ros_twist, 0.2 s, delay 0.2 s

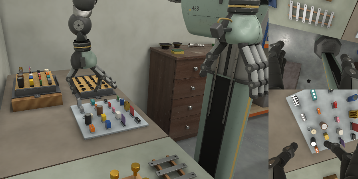R 579 -136 126, -5 2 -100, -91 40 5, 61, tips 0 -47 145, 23 103 129, 0 32 147, -23 103 129. L 399 313 272, 0 1 -100, 0 -100 -1, 126, tips 0 76 145, 23 -74 147, 0 -74 147, -23 -74 147. Base. Camera 860 598 433, -52 -77 -37, -84 55 3

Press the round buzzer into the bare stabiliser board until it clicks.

right_twist: {linear: {x: 0.000, y: 0.000, z: -0.049}, angular: {x: 0.00, y: 0.00, z: 0.00}}
right_gripper: {position: 0.042}
right_thumb: {thumb_x: 0.000, thumb_y: 0.029, thumb_z: 0.000}
right_index: {index_x: 0.000, index_y: 0.000, index_z: 0.000}
right_middle: {middle_x: 0.000, middle_y: -0.007, middle_z: 0.000}
right_ring: {ring_x: 0.000, ring_y: 0.000, ring_z: 0.000}
left_twist: {linear: {x: 0.000, y: 0.000, z: 0.000}, angular: {x: 0.00, y: 0.00, z: 0.00}}
left_gripper: {position: 0.126}
left_thumb: {thumb_x: 0.000, thumb_y: 0.000, thumb_z: 0.000}
left_index: {index_x: 0.000, index_y: 0.000, index_z: 0.000}
left_middle: {middle_x: 0.000, middle_y: 0.000, middle_z: 0.000}
left_ring: {ring_x: 0.000, ring_y: 0.000, ring_z: 0.000}
cmd_vel: {linear: {x: 0.000, y: 0.000}, angular: {z: 0.00}}
